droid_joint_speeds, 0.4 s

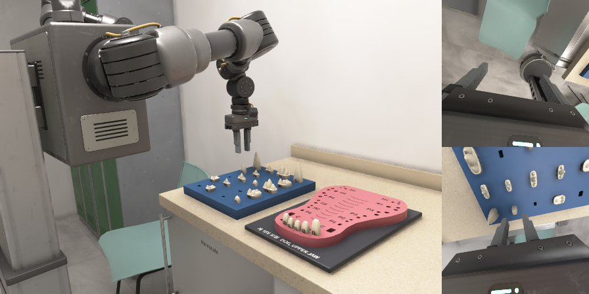R joints 102 -4 -114 71 -70 19 80, 567 -10 117, 0 -1 -100, -100 6 0, 29. L joints -23 130 19 118 -63 27 140, 414 458 268, 0 0 -100, 0 -100 0, 110. Torso joints 812. Base. Camera -233 -853 400, 62 75 -23, 76 -65 -5

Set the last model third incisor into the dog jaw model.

[-0.02, -0.03, -0.01, -0.05, 0.00, 0.01, -0.02, 0.73, 0.00, 0.00, 0.00, -0.01, 0.00, 0.00, -0.01, 0.00, 0.000, 0.000, 0.000, 0.000]
